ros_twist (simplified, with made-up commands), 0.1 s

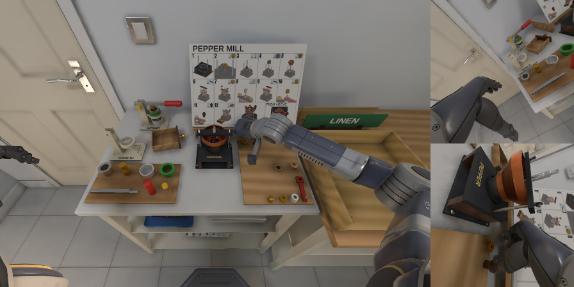R 607 -122 53, 46 -29 -84, 54 84 0, 19, tips 15 23 124, 15 70 125, 6 44 74, -10 40 66, -21 39 60. L 328 479 197, 0 0 -100, -100 0 0, 96, tips 15 12 123, 21 -106 124, 4 -106 125, -13 -107 122, -28 -104 102. Base. Head 0 49. Camera 111 1 578, 66 0 -75, 0 -100 0

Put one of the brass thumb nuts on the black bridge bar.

right_twist: {linear: {x: 0.005, y: 0.004, z: -0.026}, angular: {x: 0.00, y: 0.00, z: 0.00}}
right_gripper: {position: 0.019}
right_thumb: {thumb_x: 0.000, thumb_y: 0.000, thumb_z: 0.000}
right_index: {index_x: 0.000, index_y: 0.000, index_z: 0.000}
right_middle: {middle_x: 0.000, middle_y: 0.000, middle_z: 0.000}
right_ring: {ring_x: 0.000, ring_y: 0.000, ring_z: 0.000}
right_little: {little_x: 0.000, little_y: 0.000, little_z: 0.000}
left_twist: {linear: {x: 0.000, y: 0.000, z: 0.000}, angular: {x: 0.00, y: 0.00, z: 0.00}}
left_gripper: {position: 0.096}
left_thumb: {thumb_x: 0.000, thumb_y: 0.000, thumb_z: 0.000}
left_index: {index_x: 0.000, index_y: 0.000, index_z: 0.000}
left_middle: {middle_x: 0.000, middle_y: 0.000, middle_z: 0.000}
left_ring: {ring_x: 0.000, ring_y: 0.000, ring_z: 0.000}
left_little: {little_x: 0.000, little_y: 0.000, little_z: 0.000}
cmd_vel: {linear: {x: 0.000, y: 0.000}, angular: {z: 0.00}}
head: {pan: 0.00, tilt: 0.00}
